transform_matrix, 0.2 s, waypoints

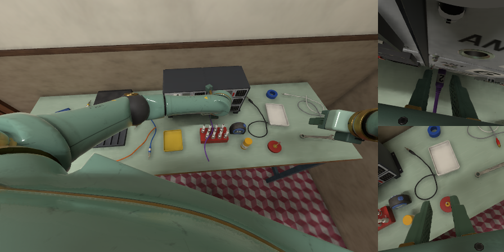R 461 -278 1064, 57 7 -82, 11 -99 -1, 28. L 544 68 856, 43 19 -88, 41 -91 0, 27. Base. Camera 107 22 1431, 49 17 -86, 33 -94 0
right matrix: 0.816 0.109 0.567 0.461 0.084 -0.994 0.070 -0.278 0.571 -0.009 -0.821 1.064; gripper: 0.028
left matrix: 0.806 0.408 0.429 0.544 0.362 -0.913 0.190 0.068 0.469 0.002 -0.883 0.856; gripper: 0.027
base: 0.000 0.000 0.000

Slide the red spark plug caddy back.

right matrix: 0.816 0.110 0.568 0.460 0.083 -0.994 0.072 -0.278 0.572 -0.011 -0.820 1.065
left matrix: 0.806 0.407 0.430 0.525 0.361 -0.914 0.188 0.059 0.469 0.003 -0.883 0.907
